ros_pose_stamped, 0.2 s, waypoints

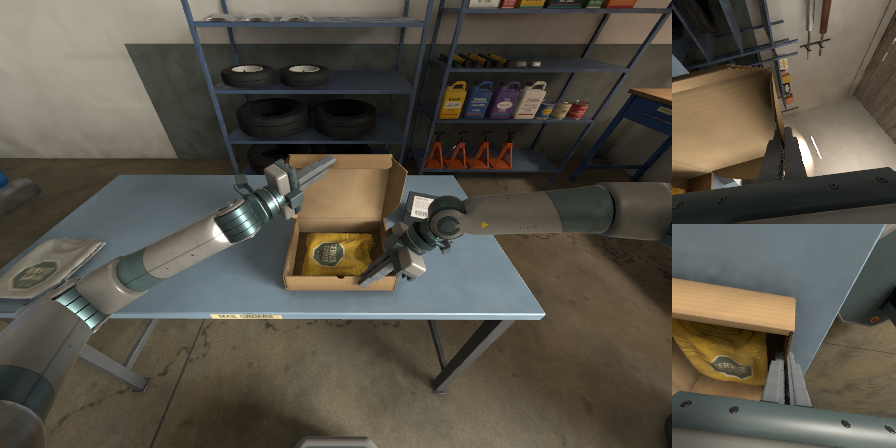R 507 -71 48, 0 57 -82, -100 -1 0, 4. L 693 18 279, 71 -69 12, -17 0 99, 3. Base. Head 0 42. Camera 138 0 576, 74 0 -67, 0 -100 0
right_pose: {position: {x: 0.5070, y: -0.0715, z: 0.0478}, orientation: {x: -0.677, y: 0.672, z: 0.212, w: 0.213}}
right_gripper: {position: 0.0036}
left_pose: {position: {x: 0.6925, y: 0.0180, z: 0.2792}, orientation: {x: 0.626, y: 0.223, z: 0.331, w: 0.670}}
left_gripper: {position: 0.0034}
base: {forward: 0.0000, left: 0.0000, turn_left: 0.000}
head: {pan: 0.001, tilt: 0.733}

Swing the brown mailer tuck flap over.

right_pose: {position: {x: 0.5072, y: -0.0716, z: 0.0476}, orientation: {x: -0.677, y: 0.672, z: 0.213, w: 0.213}}
right_gripper: {position: 0.0068}
left_pose: {position: {x: 0.6953, y: 0.0187, z: 0.2762}, orientation: {x: 0.622, y: 0.217, z: 0.338, w: 0.672}}
left_gripper: {position: 0.0063}
base: {forward: 0.0000, left: 0.0001, turn_left: 0.000}
